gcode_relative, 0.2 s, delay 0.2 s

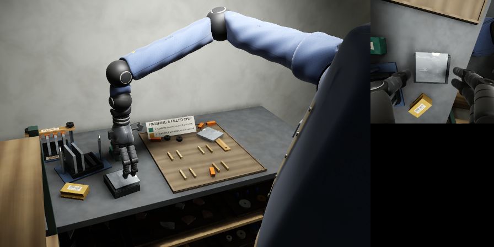R 755 -148 951, -1 2 -100, -88 47 2, 96, tips 0 -60 176, 15 58 178, -15 58 178. Camera 97 611 1654, 41 -78 -46, -87 -49 5

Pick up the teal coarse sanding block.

G91 G1 X22.2 Y-30.5 Z1.4 A3.0 B-2.0 C-0.1 S101.8
M100 (thumb) 0.0 -3.3 0.0
M100 (index) 0.0 2.5 0.5
M100 (middle) 0.0 2.9 0.1
